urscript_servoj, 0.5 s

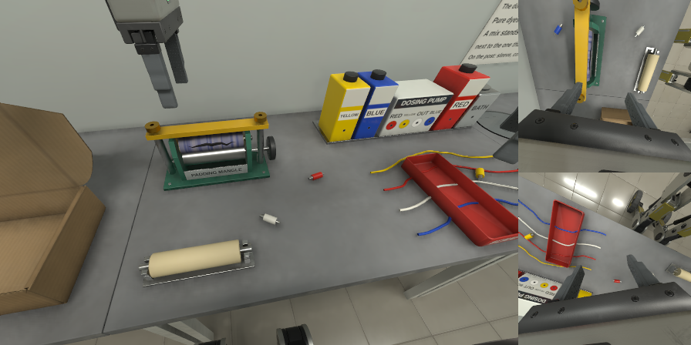R joints 16 133 -5 120 -47 82 -20, 289 -365 245, 0 0 -100, -62 78 0, 78. L joints 116 21 -92 80 113 -101 -34, 461 77 262, 0 -1 -100, -100 7 0, 78. Torso joints 328. Base. Head -8 46. Camera 120 -11 402, 69 -10 -72, -14 -99 0
servoj([0.2867, 2.3130, -0.0881, 2.0926, -0.8226, 1.4383, -0.3474]) # right
rq_move(75) # right
servoj([2.0218, 0.3744, -1.6000, 1.3924, 1.9675, -1.7700, -0.5876]) # left
rq_move(75) # left
set_torso([0.328])
set_base([0.000, 0.000, 0.0000])
set_head([-0.1384, 0.8028])

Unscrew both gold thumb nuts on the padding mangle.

servoj([0.2868, 2.3219, -0.0913, 2.0947, -0.8207, 1.4317, 0.8321]) # right
rq_move(93) # right
servoj([1.9259, 0.4346, -1.5627, 1.3543, 1.8562, -1.7924, -1.4864]) # left
rq_move(95) # left
